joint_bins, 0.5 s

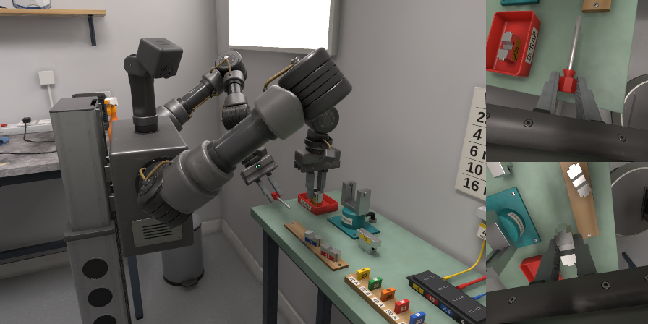R joints 136 27 -115 114 -71 36 83, 460 -197 966, -1 0 -100, -100 -3 0, 20. L joints 127 12 -119 136 -32 -25 115, 421 -19 886, 37 -54 -76, -92 -8 -39, 22. Torso joints 555. Base. Camera 7 -975 1363, 29 90 -33, 95 -31 -1

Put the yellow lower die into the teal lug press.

135 93 82 38 125 163 44 0 127 128 128 128 128 127 128 0 129 128 128 128
